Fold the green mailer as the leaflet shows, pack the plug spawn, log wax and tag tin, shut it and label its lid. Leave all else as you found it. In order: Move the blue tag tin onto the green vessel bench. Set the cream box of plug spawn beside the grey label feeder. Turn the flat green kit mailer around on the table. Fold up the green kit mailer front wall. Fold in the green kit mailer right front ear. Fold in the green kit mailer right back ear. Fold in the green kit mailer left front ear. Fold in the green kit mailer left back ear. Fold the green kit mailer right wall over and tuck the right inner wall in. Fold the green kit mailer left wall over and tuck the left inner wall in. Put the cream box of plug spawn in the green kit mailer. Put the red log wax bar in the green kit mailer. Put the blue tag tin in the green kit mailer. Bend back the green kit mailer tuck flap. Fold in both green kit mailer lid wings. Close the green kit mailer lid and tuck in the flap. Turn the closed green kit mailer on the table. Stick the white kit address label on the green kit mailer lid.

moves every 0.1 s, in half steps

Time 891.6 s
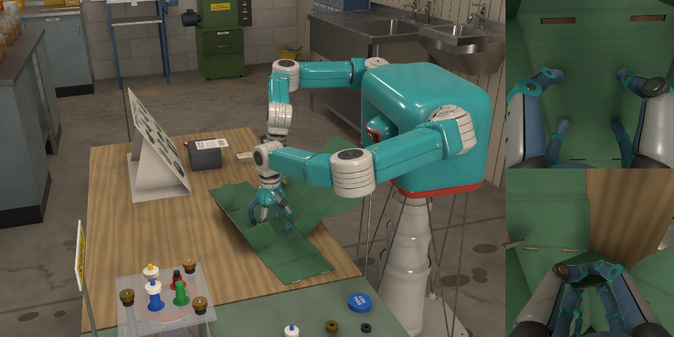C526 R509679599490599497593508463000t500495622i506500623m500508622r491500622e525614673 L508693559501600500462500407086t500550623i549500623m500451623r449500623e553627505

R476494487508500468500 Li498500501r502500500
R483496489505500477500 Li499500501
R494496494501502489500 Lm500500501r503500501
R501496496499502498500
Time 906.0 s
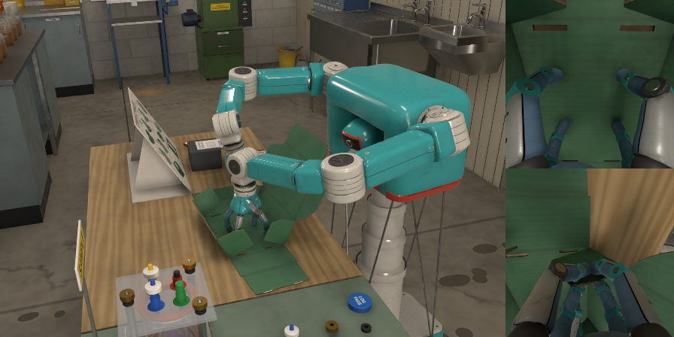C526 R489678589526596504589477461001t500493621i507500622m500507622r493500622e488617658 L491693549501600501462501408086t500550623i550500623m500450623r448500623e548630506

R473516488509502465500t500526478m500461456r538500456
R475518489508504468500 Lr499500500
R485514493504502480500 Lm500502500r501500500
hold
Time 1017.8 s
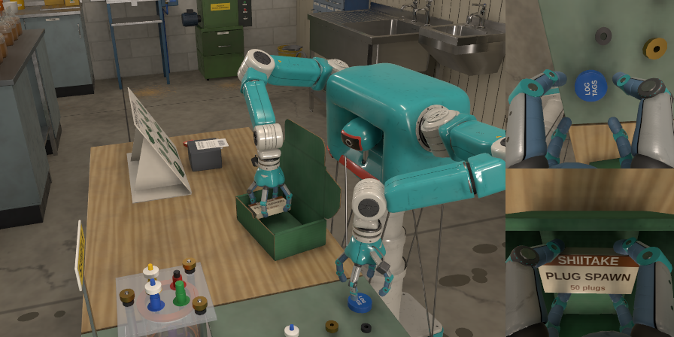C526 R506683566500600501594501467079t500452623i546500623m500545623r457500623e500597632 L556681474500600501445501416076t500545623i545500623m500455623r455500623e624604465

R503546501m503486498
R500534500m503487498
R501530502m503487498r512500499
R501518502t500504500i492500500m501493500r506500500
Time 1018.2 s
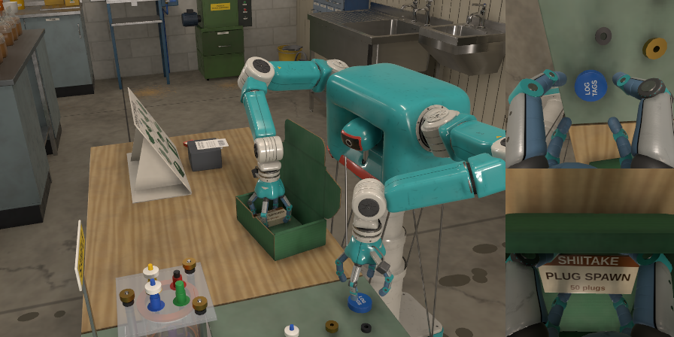C526 R506692566499600501595501467079t500452623i546500623m500545623r457500623e500603630 L556681474500600501445501416076t500545623i545500623m500455623r455500623e624604465

R503506501t500501500i500500501m500500501r501500500
Rt500498500i502500500m500501500r499500500
Rt500497500i502500500m500502500r497500500
Rt500496500i503500500m500503500r496500500
Rt500493500i507500500m500509500r489500500
R500498500t500491500i511500499m500512499r488500500
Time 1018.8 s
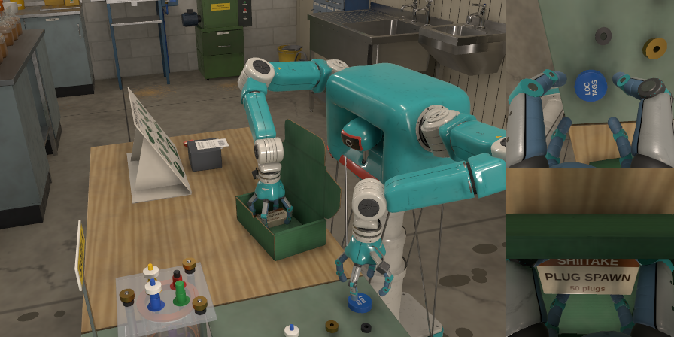C526 R506692566499600500595501467086t500448623i549500623m500548624r453500623e500603630 L556681474500600501445501416076t500545623i545500623m500455623r455500623e624604465

Rt500495500i508500499m500509499r491500500
Ri504500500m500504500r496500500
Rt500501500
hold
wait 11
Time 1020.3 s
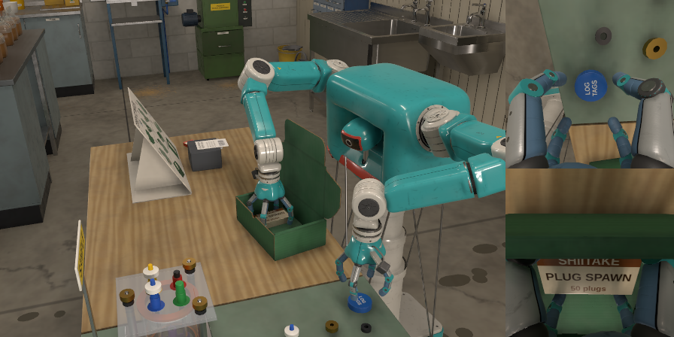C526 R506692566499600500595501467101t500443623i558500623m500557623r443500623e500604630 L556681474500600501445501416076t500545623i545500623m500455623r455500623e624604465

R503456501
R503414501
R501396502
R499400504
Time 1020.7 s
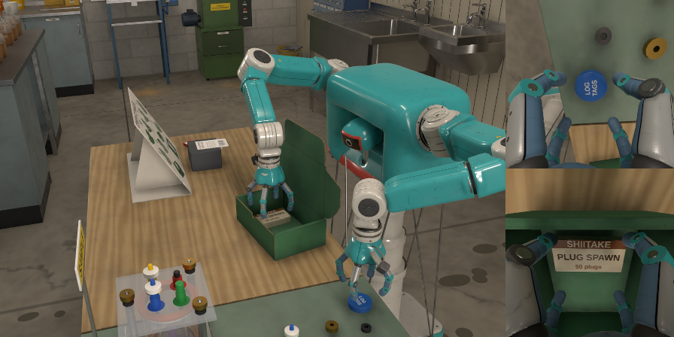C526 R506678566499600500594501467101t500443623i558500623m500557623r443500623e500595633 L556681474500600501445501416076t500545623i545500623m500455623r455500623e624604465

R487412524500502500500
R473430550500506500500
R455456577500512500500
R444478595500516500500
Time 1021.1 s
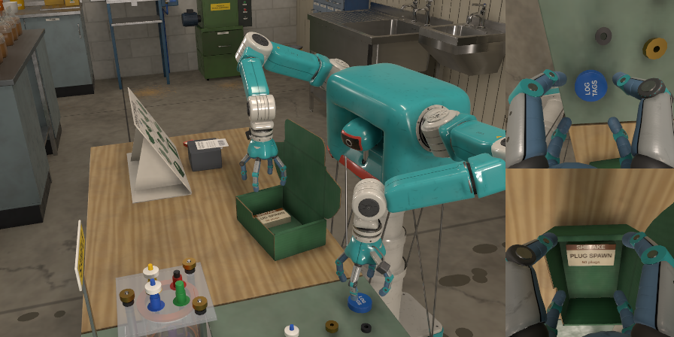C526 R500663576499600500593501463101t500443623i558500623m500557623r443500623e498586645 L556681474500600501445501416076t500545623i545500623m500455623r455500623e624604465

R438488604502516499500
R438490604502516499500
R438490604500518500500
R441490605500518500500
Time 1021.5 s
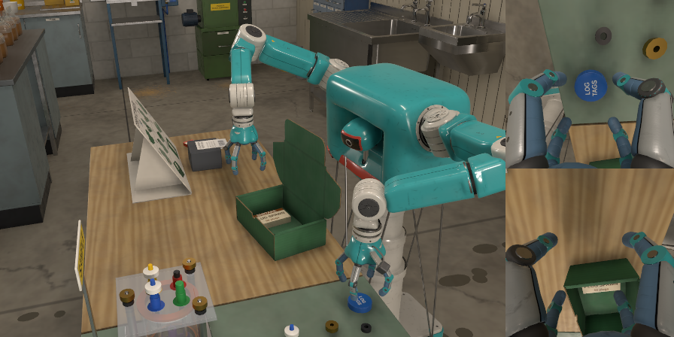C526 R487661599500600500587500451101t500443623i558500623m500557623r443500623e495584667 L556681474500600501445501416076t500545623i545500623m500455623r455500623e624604465

R444490606500520500500e507494593
R445492606500524500500e514492590
R448494607500530500500e515502588
R451498610502532499500e519506586
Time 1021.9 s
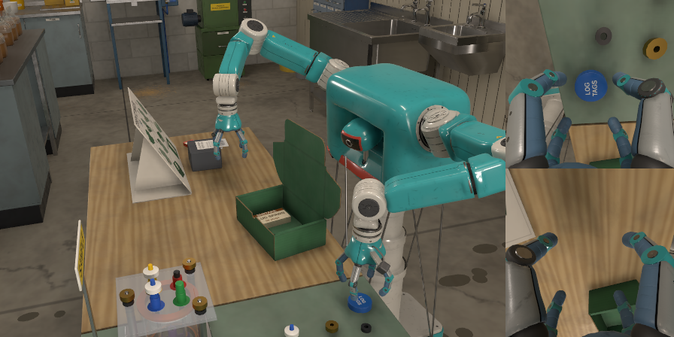C526 R475660622500600500577500436101t500443623i558500623m500557623r443500623e497583688 L556681474500600501445501416076t500545623i545500623m500455623r455500623e624604465

R454498611503534501500
R456498610501536502500
R456498612500536500500
R454498613500536500500
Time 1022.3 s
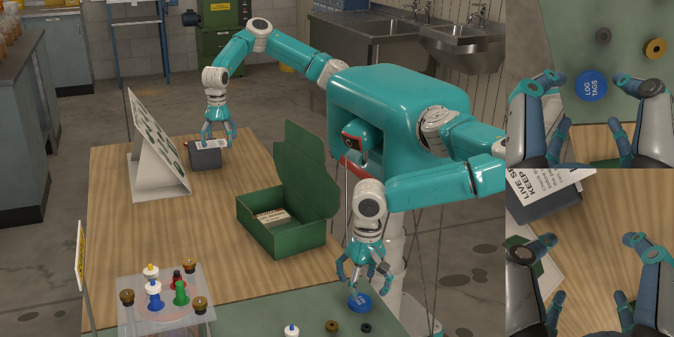C526 R465660647500600500557500418101t500443623i558500623m500557623r443500623e503585705 L556681474500600501445501416076t500545623i545500623m500455623r455500623e624604465

R454498611500536500500
R454498611500536500500
R454498613501536502500e526508540
R456500610503536501500
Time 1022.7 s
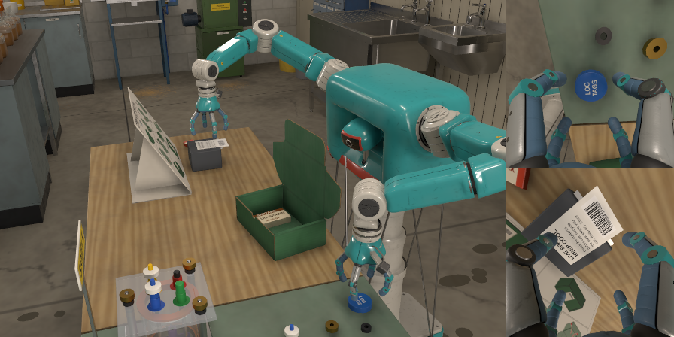C526 R455660672500600500533500406101t500443623i558500623m500557623r443500623e510588717 L556681474500600501445501416076t500545623i545500623m500455623r455500623e624604465

R455498609500534500500
R454500611500534500500
R454502613500536500500
R456506610500534500500
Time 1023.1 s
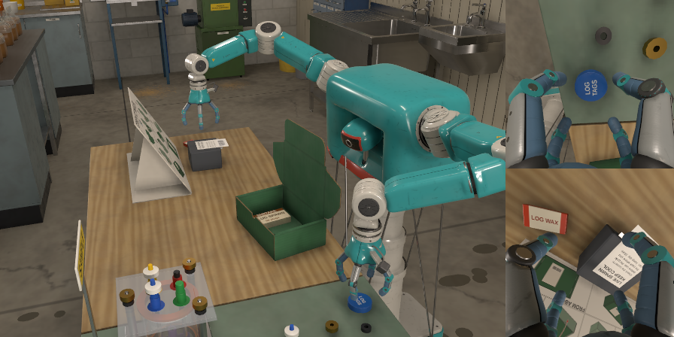C526 R446661696500600500507500400101t500443623i558500623m500557623r443500623e512592721 L556681474500600501445501416076t500545623i545500623m500455623r455500623e624604465

R460530594502528499500
R465558571503520501500
R472574548501510502500
R480574528
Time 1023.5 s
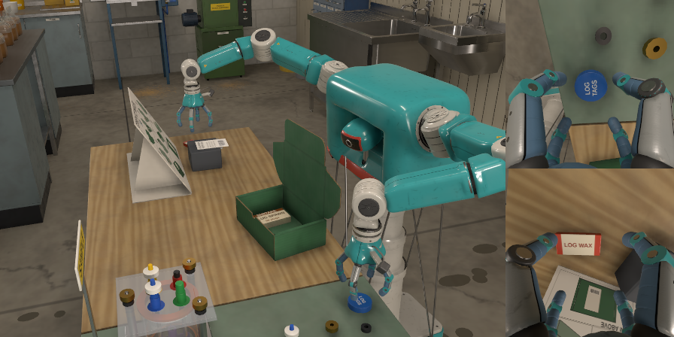C526 R439670711500600500492500400101t500443623i558500623m500557623r443500623e508598720 L556681474500600501445501416076t500545623i545500623m500455623r455500623e624604465

R491546511
R499514503
hold
hold
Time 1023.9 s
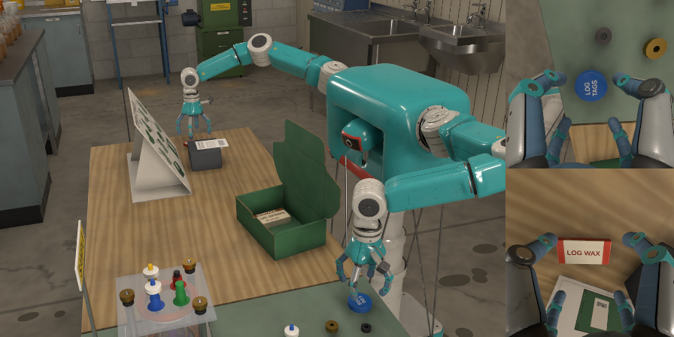C526 R437678714500600500491500400101t500443623i558500623m500557623r443500623e506601718 L557681474500600501445501416076t500545623i545500623m500455623r455500623e624604465

hold
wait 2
R500494500
hold
hold
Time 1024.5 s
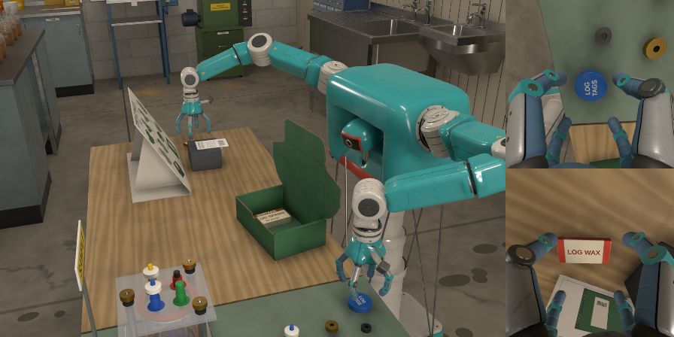C526 R437678714500600500491500400101t500443623i558500623m500557623r443500623e506601718 L556681474500600501445501416076t500545623i545500623m500455623r455500623e624604465

hold
R496526508500504500500 L499518503498500501500
R490552514499506498500t500504500i496500500m500497500r504500500e478528480 L497536503t500497500i497500500m500503500r503500500
R489556512m500496500 L498540501t500496499i494500499m500506499r506500499
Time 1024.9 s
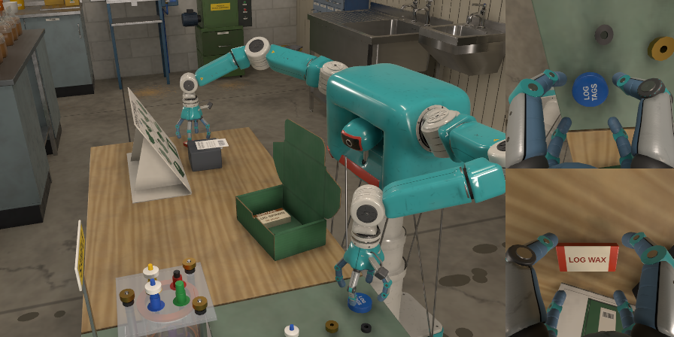C526 R435685715501600500489500401098t500444623i556500623m500556623r444500623e504604717 L556686475500600500445500416074t500543623i544500623m500456623r456500623e623606465

R496544506500502500500i496500500 L500532500t500498500i497500500m500503500r502500500
R501534502t500502500i496500500m500496500r504500500 L503526501t500496500i495500500m500505500r505500500
R503524501i499500500m500499500r501500500 L503522501t500501500i501500500m500499500r499500500
R500512500i496500500m500496500r505500500 L500514500t500501500i501500500m500499500
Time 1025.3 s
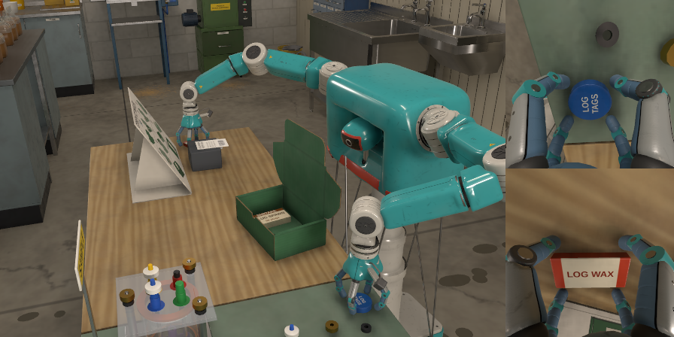C526 R435692716500600500488500401092t500447623i553500623m500553623r448500623e501609715 L556692475500600500445500416068t500541623i540500623m500460623r460500623e621608464

R500502500t500505500i490500500m500490500r510500500
Rt500500501i501500500m500500499r499500500
Rt500503500i498500500m500498500r503500500 Lt500496500i496500500m500504500r504500500
Rt500503500i495500500m500495500r505500500 Lt500495500i495500500m500505500r505500500
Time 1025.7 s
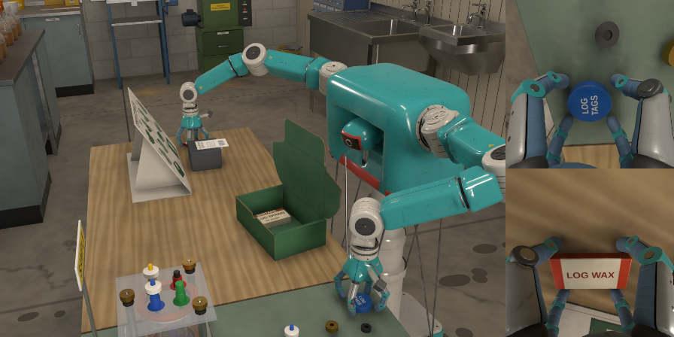C526 R435693716500600500488500401086t500449623i549500623m500549623r452500623e501609714 L556693475500600500445500416067t500540623i540500623m500460623r460500623e621609464

Ri496500500m500495500r505500500 Lt500495500
Rt500504500i496500500m500495500r505500500 Lt500495500i495500500m500505500r505500500
Rt500504500i495500500m500495500r505500500 Lt500495500i495500500m500505500r505500500
Rt500504500m500495500r505500500 Lt500495500i495500500m500505500r505500500
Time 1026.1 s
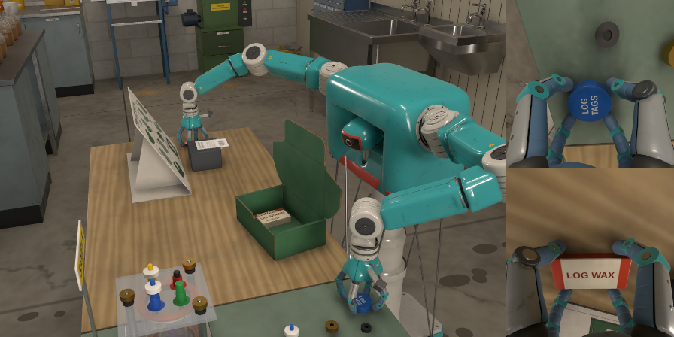C526 R435693716500600500488500401075t500454623i544500623m500543623r458500623e501609714 L556693475500600500445500416056t500534623i534500623m500465623r465500623e621609464

Rt500505500i495500500m500495500r505500500 Lt500495500i495500500m500505500r505500500
Rt500505500i495500500m500495500r505500500 Lt500495500i495500500m500505500r505500500
Rt500505500i495500500m500495500r505500500 Lt500495500i495500500m500505500r505500500
Rt500505500i500500499m500499500r505500500 Lt500498499i497500499m500503499r503500499
Rt500503499i495500499m500496499r505500499 Lt500495498i492500498m500508498r508500498
Rt500506499i489500498m500490498r510500498 Lt500491497i487500496m500514496r513500496
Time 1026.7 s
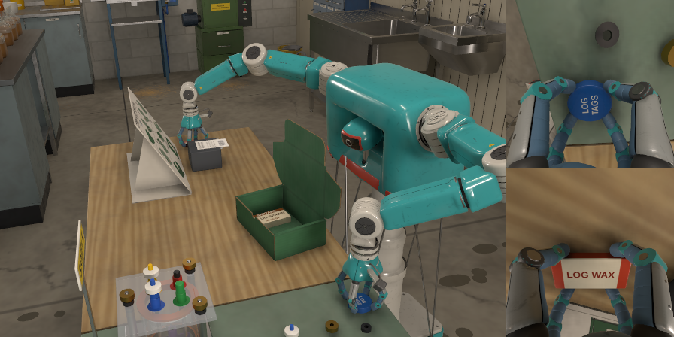C526 R435693716500600500488500401066t500460623i540500623m500539623r462500624e501609714 L556693474500600500445500416049t500531623i531500623m500468623r468500623e621609464

Rt500509498i484500497m500484496r515500496 Lt500490497i487500496m500514496r514500496
Rm500485497
Rm500487497
Rr513500497
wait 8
R502496499 L503496501
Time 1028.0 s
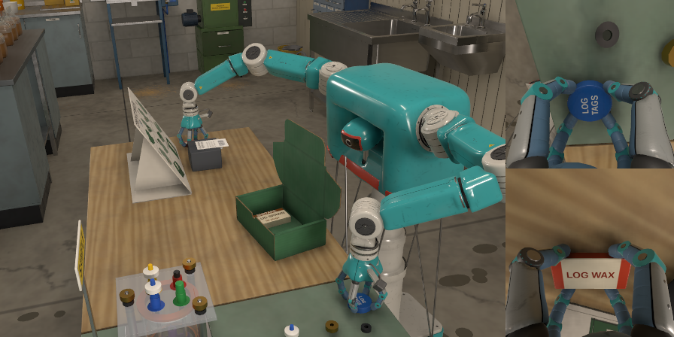C526 R435693716500600500488500401063t500460623i539500623m500537623r464500623e501609714 L556693475500600500445500416048t500530623i531500623m500469623r469500623e621609464

R502488499 L503486501
R503478501 L502476499
R503468501 L502464499
R500458500 L501456502
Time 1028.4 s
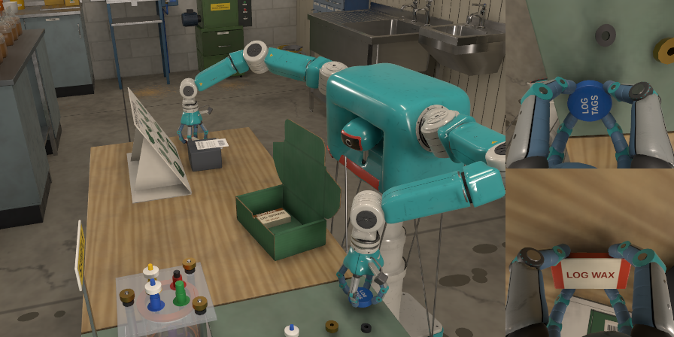C526 R435688716500600500488500401063t500460623i539500623m500537623r464500623e502607715 L556687474500600500445500416048t500530623i531500623m500469623r469500623e622607464

R500450500 L501450502
R500446500 L503452501
R503464501 L503468501
R502486499
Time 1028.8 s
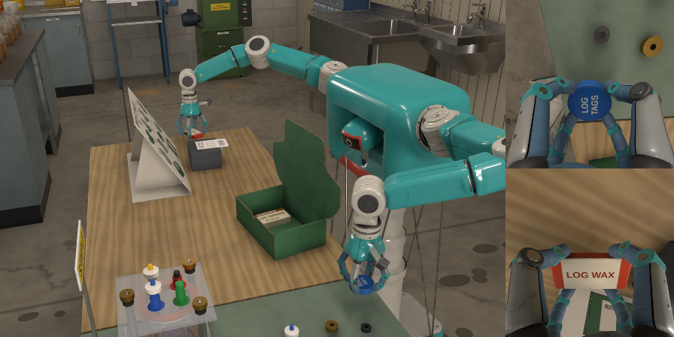C526 R435680716500600500488500401063t500460623i539500623m500537623r464500623e504603716 L556680475500600500445500416048t500530623i531500623m500469623r469500623e624604465

hold
L500498500
R502490499 L500496500
R503460497500498500500 L502488499
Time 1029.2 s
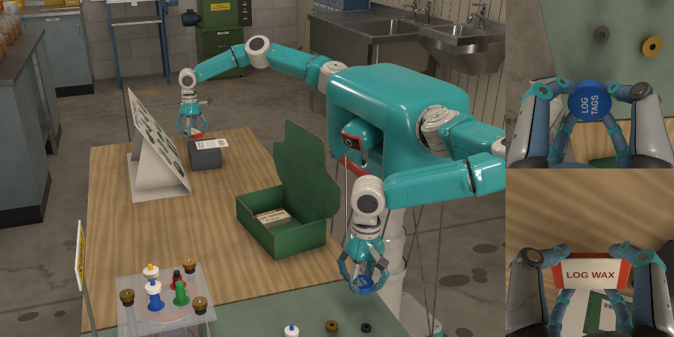C526 R435679716500600500488500401063t500460623i539500623m500537623r464500623e504603716 L556680475500600500445500416048t500530623i531500623m500469623r469500623e624604465

R508432487500494500500 L502482499
R522436459501484502500 L503478501
R534456427500472500500 L501476502
R543476405500464500500 L501478502
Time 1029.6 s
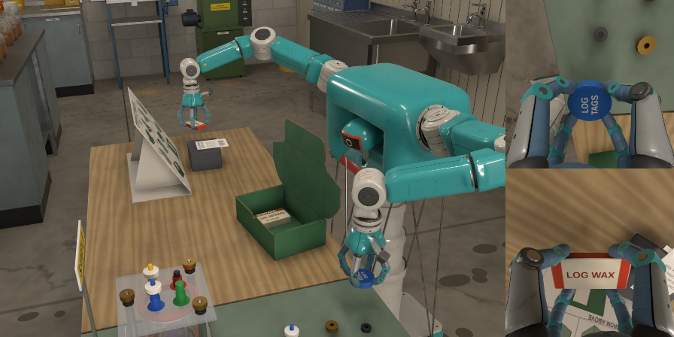C526 R440667704500600500504500400063t500460623i539500623m500537623r464500623e508596719 L556675475500600500445500416048t500530623i531500623m500469623r469500623e625603465

R548488393500462500500e510474499 L500478500
R550492388500460500500e503476490 L501478502e501488504
R553492389500458500500e495482485 L499478503
R553492389500458500500 L496480506
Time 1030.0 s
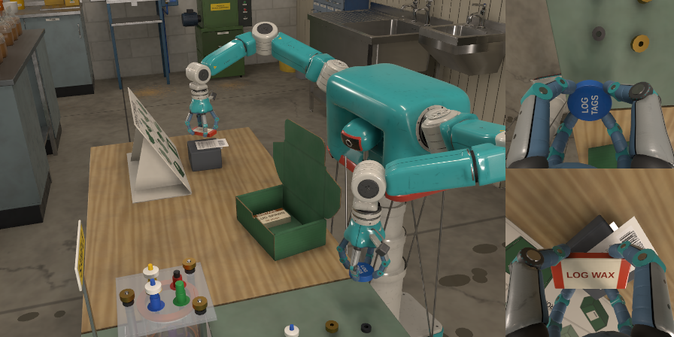C526 R450666680500600501534501406063t500460623i539500623m500537623r464500623e509591718 L555671475500600500445500416048t500530623i531500623m500469623r469500623e625600466

R553492389500460500500 L494482508
R550492388499460498500 L493484511
R551494389499458498500 L492484513
R551494389498458501500e473486446 L490486514
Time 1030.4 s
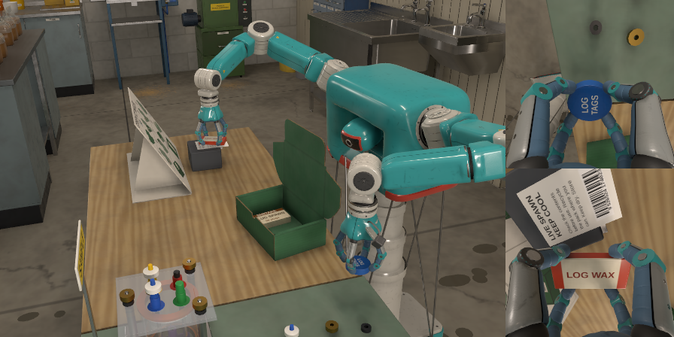C526 R461665655500600501561501421063t500460623i539500623m500537623r464500623e504589710 L554668477500600500445500416048t500530623i531500623m500469623r469500623e624600466

R551492389498460501500e473484440 L488488515
R553492389500460500500e472486431 L487488517
R553494389499460498500e473492427 L487490517
R551494389497458499500e475494420 L487492517
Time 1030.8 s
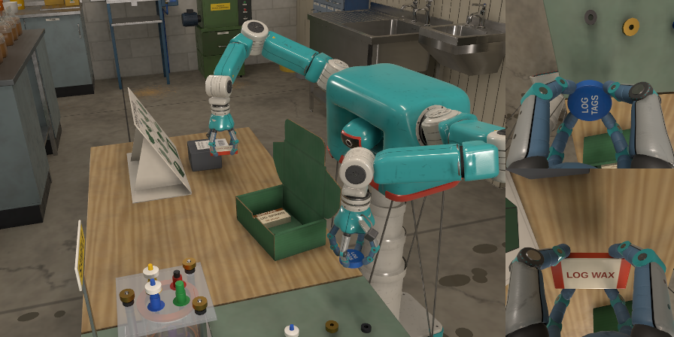C526 R471664630501600501582500443063t500460623i539500623m500537623r464500623e498586695 L550666481500600500445500416048t500530623i531500623m500469623r469500623e621600465

R549492390498460501500 L487492517
R553492391500466500500 L485492518
R556496392500472500500 L486494520
R558498393500480500500 L484494520
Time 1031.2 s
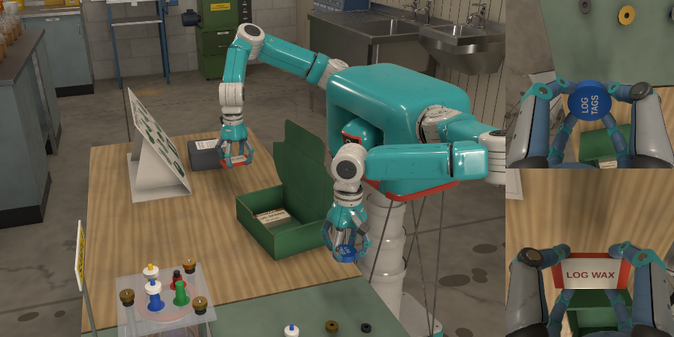C526 R482664606500600501594500465063t500460623i539500623m500537623r464500623e494585676 L547666485500600500445500416048t500530623i531500623m500469623r469500623e616601465

R562498396498488501500 L484492520
R564498398 L484492520
R564498398 L484494522
R566500397e526502396 L486494522
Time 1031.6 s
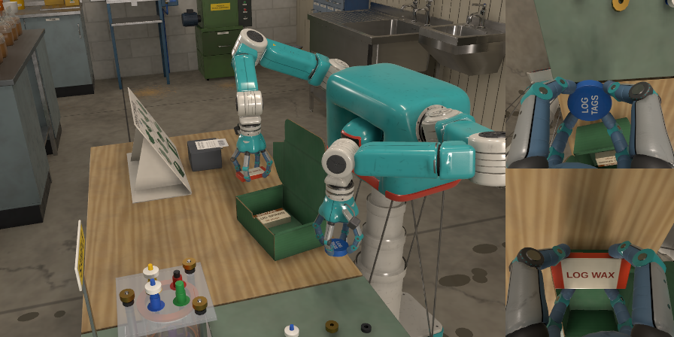C526 R496664583500600500595500468063t500460623i539500623m500537623r464500623e495586654 L543665490500600500445500416048t500530623i531500623m500469623r469500623e611602465

R565504401 L486494522
R554524416500500500500 L486494522
R540548438 L486494522
R521564468499500498500m501487497 L487494524
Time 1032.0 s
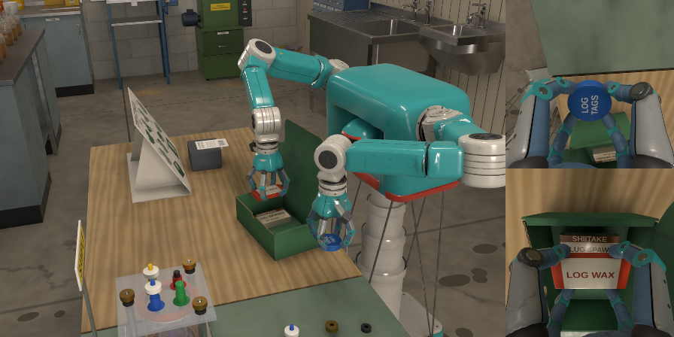C526 R506672566500600501595500468063t500460623i539500623m500537623r464500623e501590635 L540664494500600500445500416048t500530623i531500623m500469623r469500623e607602466

R508564491m501487497 L488494525
R503556501m501487497 L493494528
R501544502m501487497 L499496528
R500532500m501487497 L503496527
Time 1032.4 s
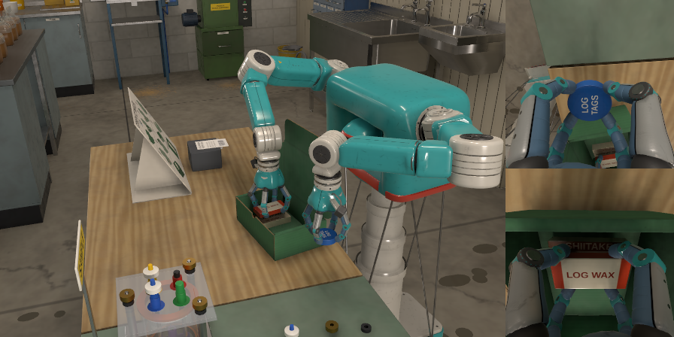C526 R506684566500600500595500468063t500460623i539500623m500537623r464500623e500598631 L538664500500600500445500416048t500530623i531500623m500469623r469500623e602603466

R501526502t500507499i490500498m501490498r510500498 L506496523
R503514501t500502500i496500500m500497500r503500500 L505496515
Rt500499500i501500500m500501500r499500500
Rt500498500i502500500m500502500r498500500 L503498501
Rt500497500i503500500m500503500r497500500
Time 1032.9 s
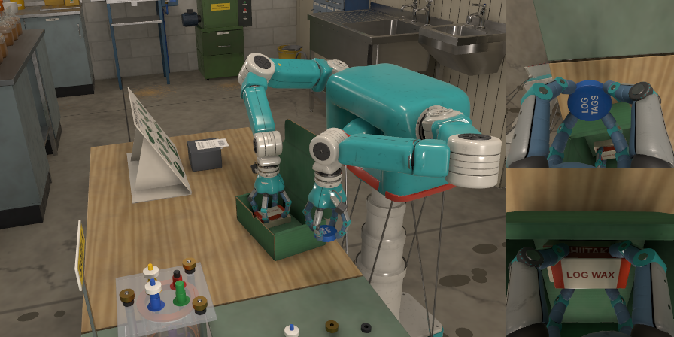C526 R506687566500600500595500468067t500459623i540500623m500539623r462500623e500600631 L539664502500600500445500416048t500530623i531500623m500469623r469500623e601603466

Rt500496500i504500500m500504500r496500500
Rt500490500i510500500m500511500r488500500
Rt500493500i508500500m500509500r490500500
Rt500496500
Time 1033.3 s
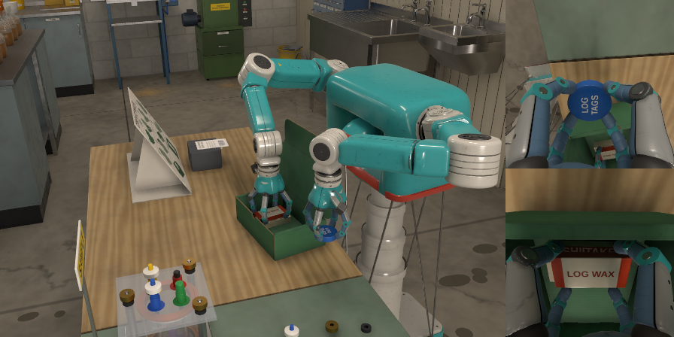C526 R506687566500600500595500468083t500451623i548500623m500547623r453500624e500600631 L539664502500600500445500416048t500530623i531500623m500469623r469500623e601603466

Ri502500500
Rr499500500
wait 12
L501496504
hold
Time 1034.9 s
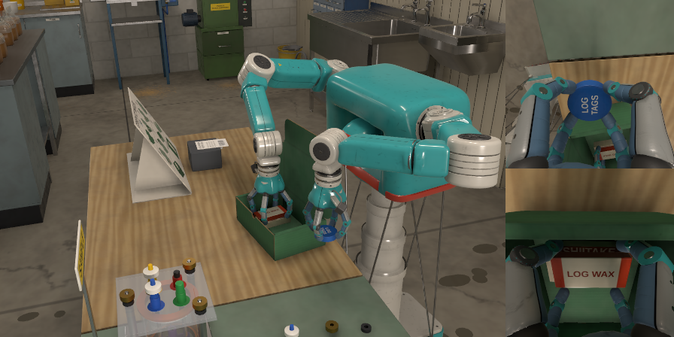C526 R506687566500600500595500468085t500451623i550500623m500549623r451500623e500600631 L539664502500600500445500416048t500530623i531500623m500469623r469500623e601603466

L503496501
hold
R501490502
R501458502
R501422502
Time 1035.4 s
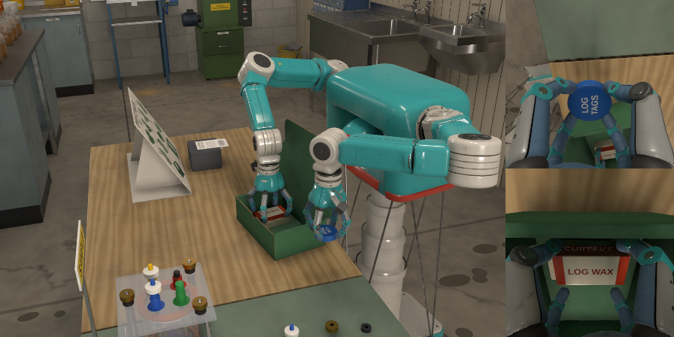C526 R506684566500600500595500468085t500451623i550500623m500549623r451500623e500598631 L539664502500600500445500416048t500530623i531500623m500469623r469500623e601603466

R499404504
R494406515
R479430543
R464456574
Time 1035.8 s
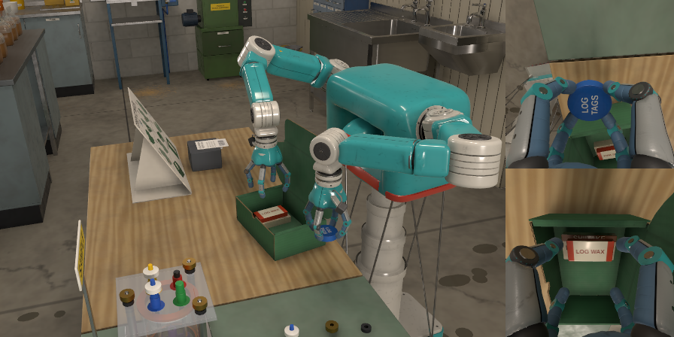C526 R504665570500600500595500468085t500451623i550500623m500549623r451500623e500587639 L539664502500600500445500416048t500530623i531500623m500469623r469500623e601603466

R454476594 L501498502
R451486597500502500500t500496500i504500500m500505500r496500500 L497498510
R458482574494508496500t500494500i506500500m500506500r494500500 L480498545
R464472548488516489500 L459498584
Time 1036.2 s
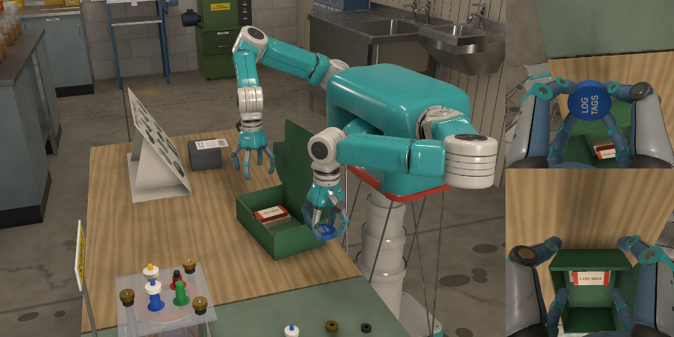C526 R494661589502600498594498465091t500448623i552500624m500552623r448500624e495584659 L537664506500600500445500416048t500530623i531500623m500469623r469500623e598603467

R467466534485518488500 L449500602e399502533
R467466533485518488500 L449500604
R469466534485520486500 L451500604
R469466534485520486500 L452504601
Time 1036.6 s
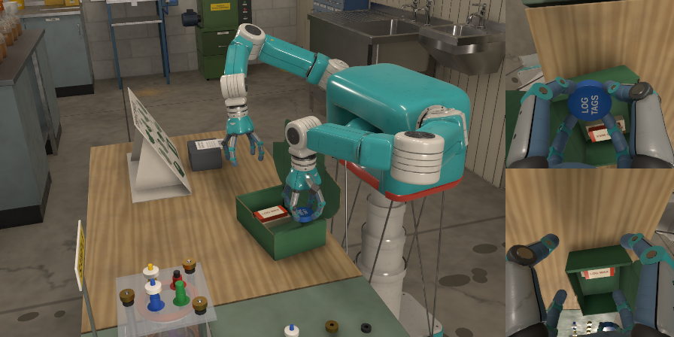C526 R487654596510598486587484453097t500445623i555500623m500555623r445500623e494584674 L526664529500600500445500416048t500530623i531500623m500469623r469500623e575604476

R467466534485518486500 L455520592
R469466534485518488500 L464540574
R469466534483518489500 L481556543
R469466534483520487500 L496564514
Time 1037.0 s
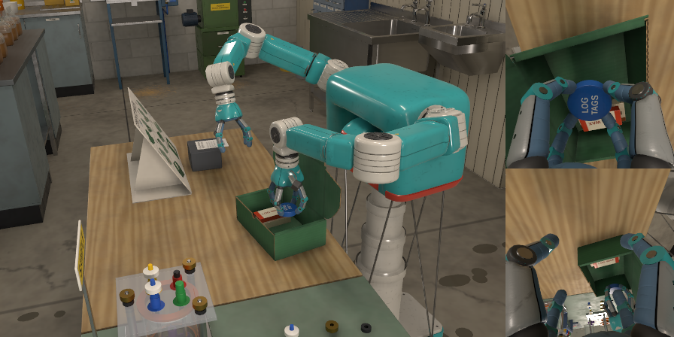C526 R480648603516595472578470445097t500445623i555500623m500555623r445500623e495586687 L518673544500600500445500416048t500530623i531500623m500469623r469500623e561610487

R469466534485520486500 L500564500
R469466534485518488500 L501562497
R469468534485518488500 L502550499
R469466534485518486500 L503538501t500492498i487500496m501514495
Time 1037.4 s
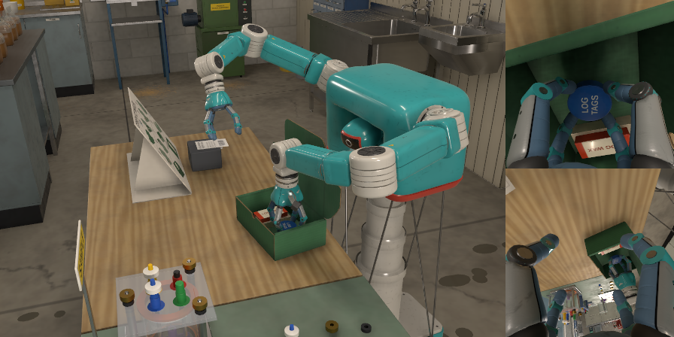C526 R474642609520589460567458439097t500445623i555500623m500555623r445500623e498588697 L518685544500600500445500416048t500530623i531500623m500469623r469500623e560618487

R469466534485518486500 L500530500
R472468531485518488500 L502524499t500494498i490500497m500510497r510500497
R484480520491512492500 L502512499t500498499i497500499m500503499r503500499
L503502501t500501500i501500500m500499500r499500500
